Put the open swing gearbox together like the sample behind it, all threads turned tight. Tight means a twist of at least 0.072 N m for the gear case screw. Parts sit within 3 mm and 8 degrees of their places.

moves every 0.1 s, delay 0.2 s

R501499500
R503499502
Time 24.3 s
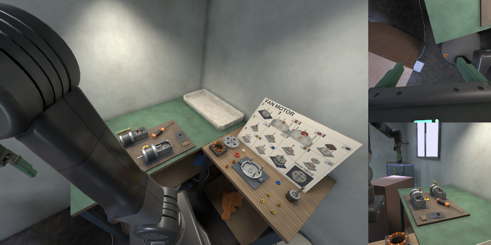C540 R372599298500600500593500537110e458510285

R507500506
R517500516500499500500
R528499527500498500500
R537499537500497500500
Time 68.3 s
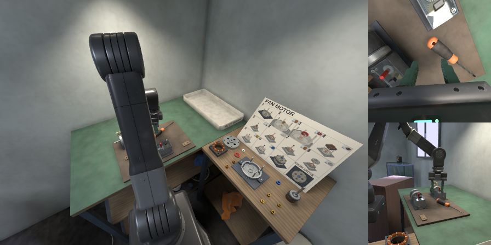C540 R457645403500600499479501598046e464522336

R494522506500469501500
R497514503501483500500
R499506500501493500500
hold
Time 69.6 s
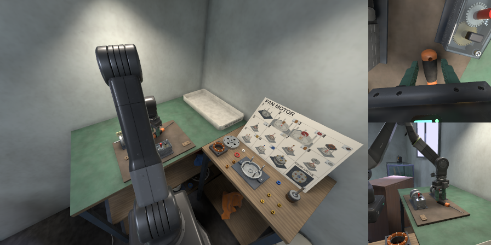C540 R453659407500600500421501561046e459530346

R500506499
hold
hold
R501499499500500500460
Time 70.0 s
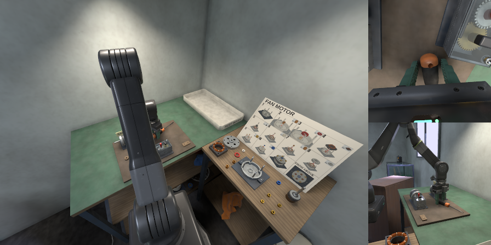C540 R453664407500600500421501561046e458533349

R501499499500500500460
R500499499500500500460
hold
R500499499500500500466
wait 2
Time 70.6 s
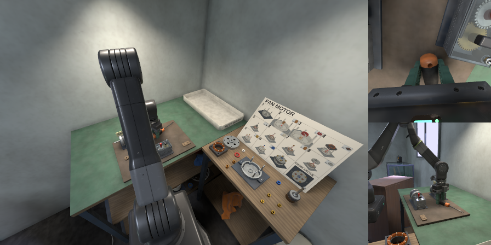C540 R453664406500600499421501561032e458533349

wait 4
R501496499
R502491497499501501500
R506480489495503505500
R511469481491505509500
R517459471486507513500
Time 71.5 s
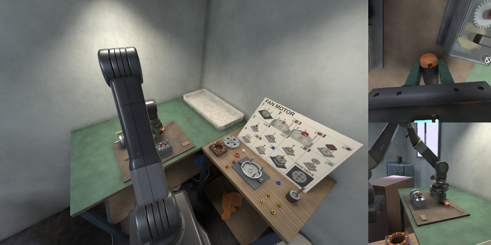C540 R453662406500600499421501561032e458532349

R520454464481509517500
R522452461480510520500
R522453461480510522500
R522460461481510522500
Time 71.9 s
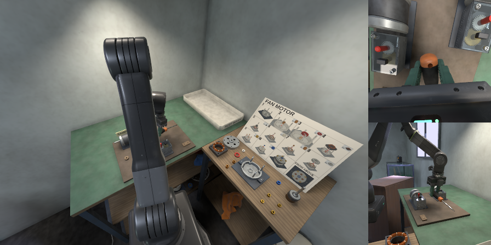C540 R460647395481596481428500569032e470524341

R522469463482510522500
R519480467484509520500
R516490473487507517500
R510499483492505511500
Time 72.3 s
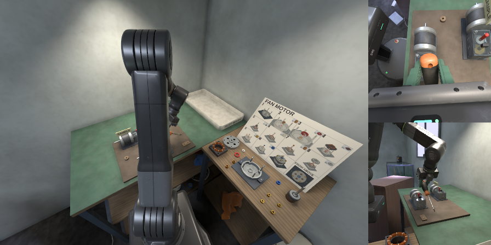C540 R469631380450577462439499579032e483520336

R504503491497502505500
R500503496
R499501498500500500500
R500500499
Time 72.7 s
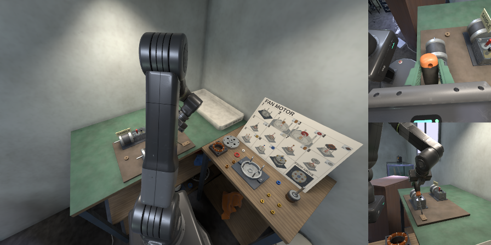C540 R474629372434562457445500584032e490522339

hold
hold
R502501500
R503502501
R504501502501500499500
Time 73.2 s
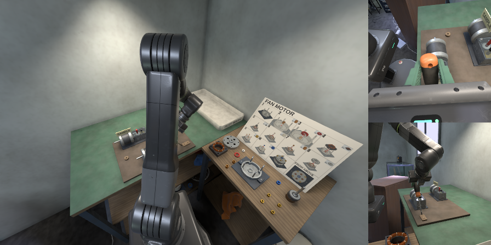C540 R474630372434562457445500584032e491523340

R504499502502500497500
R508497505505500493500
R511495507507500489500
R514494509510500486500
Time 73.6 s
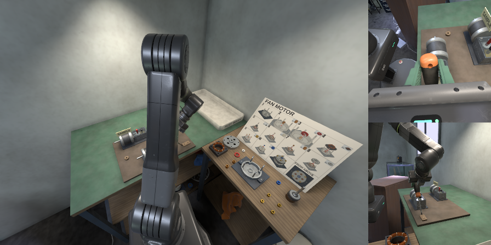C540 R475630373435562457445500584032e491523340

R515494510511500485500
R515494510511500484500
R516494510510500484500
R517494509510500484500
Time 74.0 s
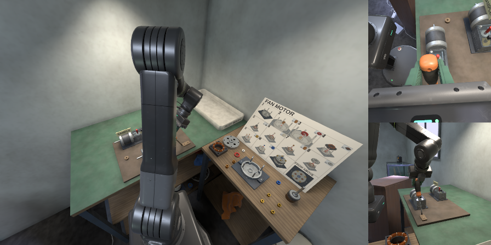C540 R480627376447577466446500584032e489518332

R517495509510500484500
R516496509510500483500
R516496510510500483500
R516496509510500483500
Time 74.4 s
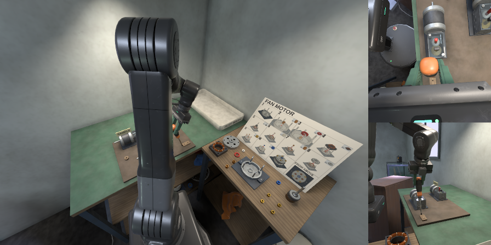C540 R487625380465591477446500584032e486514323

R517497510511500484500
R516497509510499485500
R514498509509500487500
R509499506507500490500
